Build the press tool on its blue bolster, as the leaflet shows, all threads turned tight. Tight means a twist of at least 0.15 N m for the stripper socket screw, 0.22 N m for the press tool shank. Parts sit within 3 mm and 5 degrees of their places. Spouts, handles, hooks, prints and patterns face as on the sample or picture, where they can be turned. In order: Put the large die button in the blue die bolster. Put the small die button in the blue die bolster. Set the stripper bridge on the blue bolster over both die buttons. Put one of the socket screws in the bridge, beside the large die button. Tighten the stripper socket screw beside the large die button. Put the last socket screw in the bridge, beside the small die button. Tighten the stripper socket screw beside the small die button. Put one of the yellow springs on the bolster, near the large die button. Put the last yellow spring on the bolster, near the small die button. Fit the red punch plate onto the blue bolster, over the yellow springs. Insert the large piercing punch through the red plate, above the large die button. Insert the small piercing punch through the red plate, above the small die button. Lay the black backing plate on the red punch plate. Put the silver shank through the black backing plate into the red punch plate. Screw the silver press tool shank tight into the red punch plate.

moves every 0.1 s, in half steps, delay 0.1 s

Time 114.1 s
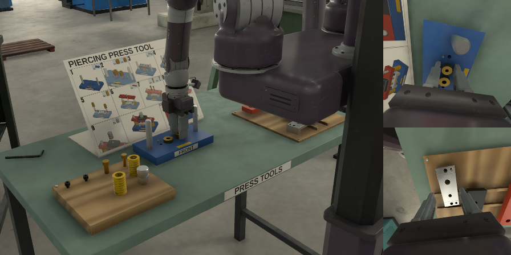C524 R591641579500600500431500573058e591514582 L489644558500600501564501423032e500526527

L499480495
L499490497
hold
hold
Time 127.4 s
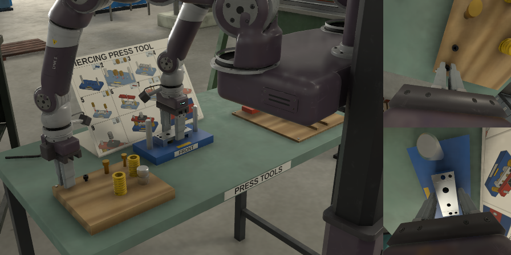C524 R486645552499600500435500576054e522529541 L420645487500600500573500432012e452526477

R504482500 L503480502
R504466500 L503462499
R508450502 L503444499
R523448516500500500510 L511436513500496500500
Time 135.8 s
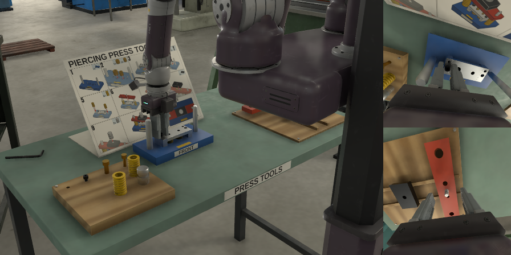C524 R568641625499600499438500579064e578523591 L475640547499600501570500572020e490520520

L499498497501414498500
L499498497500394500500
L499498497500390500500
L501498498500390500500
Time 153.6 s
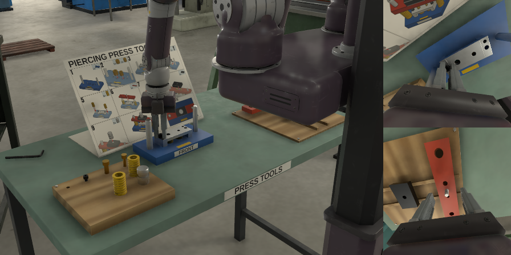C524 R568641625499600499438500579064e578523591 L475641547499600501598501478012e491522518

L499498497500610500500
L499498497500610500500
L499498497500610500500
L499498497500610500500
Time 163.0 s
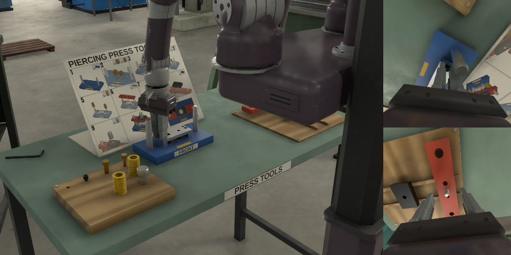C524 R568641625499600499438500579064e578523591 L475641547500600501430499571012e491522517

L501498498502566501500
L501498498500526500500
hold
hold
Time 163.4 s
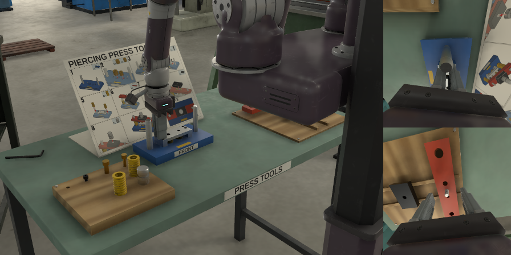C524 R568641625499600499438500579064e578523591 L475641547500600501454499589012e491522517

L499498497500500500510
L499498497500500500508
hold
L500488496
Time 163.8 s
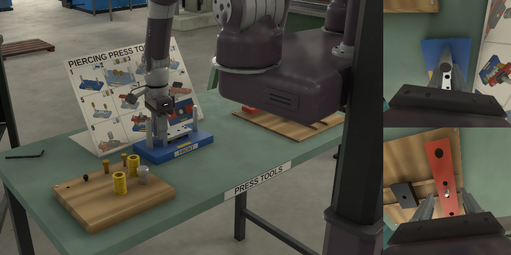C524 R568641625499600499438500579064e578523591 L475641547500600501454499589020e491522517

L500476496
L501458498
L501442498
L499434497
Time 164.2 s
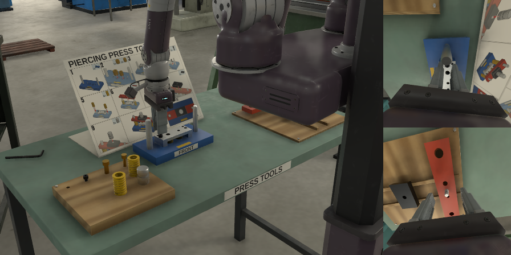C524 R568641625499600499438500579064e578523591 L475633547500600501454499589020e492515516

L499436497
L496438495500498500500
L492442490500496500505
L474458470500486500500
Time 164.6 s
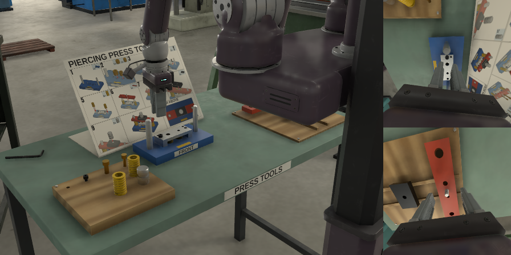C524 R568641625499600499438500579064e578523591 L475620546500600502453498588025e493504512

L457478448498476499500
L444498434498470499500
L438510425498466499500
L436518421498464499500
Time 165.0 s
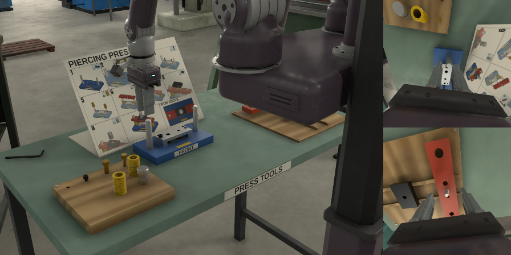C524 R568641625499600499438500579064e578523591 L463618533500600501436499577025e485501505

L435520423499464502500
L435520423499464502500
L435520423497462501500
L433522422497462501500
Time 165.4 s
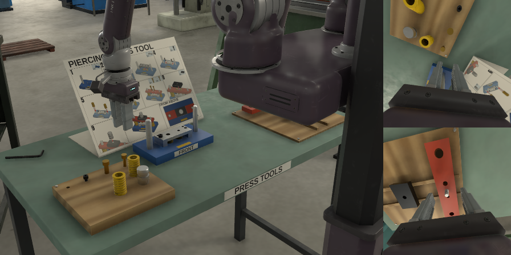C524 R568641625499600499438500579064e578523591 L449623517501600501418500557025e474504496

L435526423499464502500
L435530426499466502500
L439538428500466500500
L447546440499472502500
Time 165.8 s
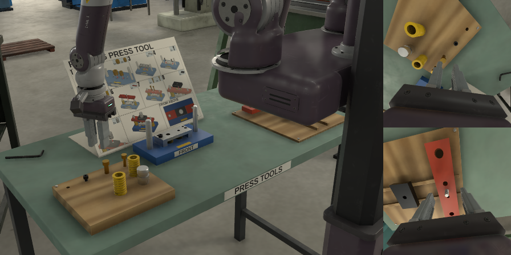C524 R568641625499600500438500579064e578523591 L435629502501600501406501534025e464511486

L463552454499478502500
L479542473499488502500
L491530488499494502500
L499514497
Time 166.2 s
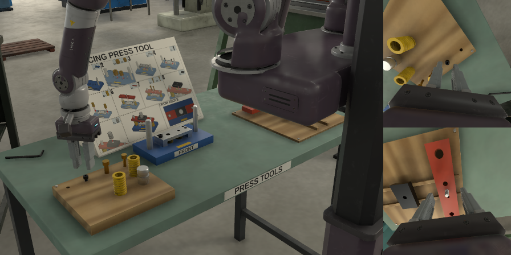C524 R568641625499600500438500579064e578523591 L430638495501600500403501523025e459519482

L501504498
hold
hold
hold
hold
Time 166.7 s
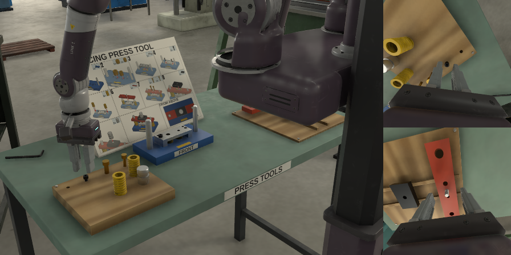C524 R568641625499600500438500579064e578523591 L430639495500600500403500523025e459520482

L502498501
hold
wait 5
L501504498
L501512498
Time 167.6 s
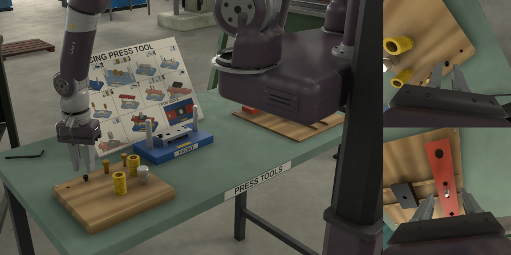C524 R568641625499600500438500579064e578523591 L430639495500600500403500523025e459520482

L502520501
L502524501
L501522498
L501514498
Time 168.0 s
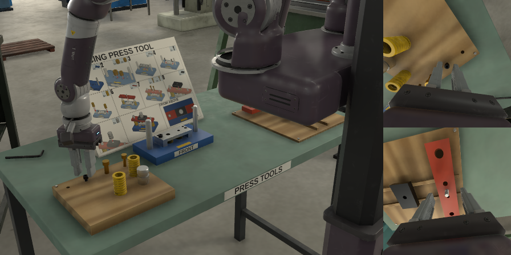C524 R568641625499600500438500579064e578523591 L430644496500600500403500523025e459525483

L501506498
hold
hold
L501498498500500500475
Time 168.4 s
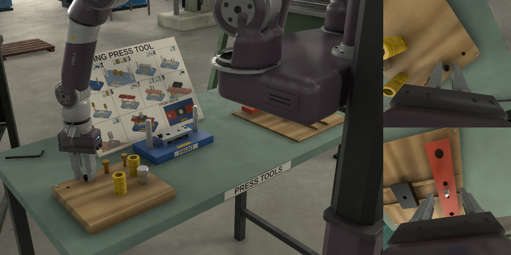C524 R568641625499600500438500579064e578523591 L430645496500600500403500523025e459526483

hold
hold
hold
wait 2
L503486499
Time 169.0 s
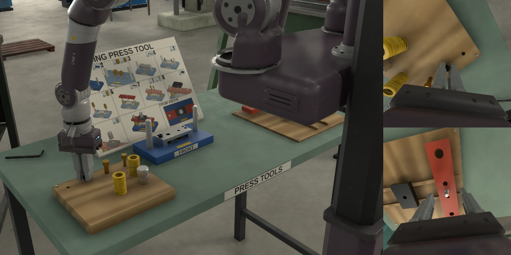C524 R568641625499600500438500579064e578523591 L430645496500600500403500523012e459526483

L501472498
L501452498
L504436500500498500500
L516430508500488500500
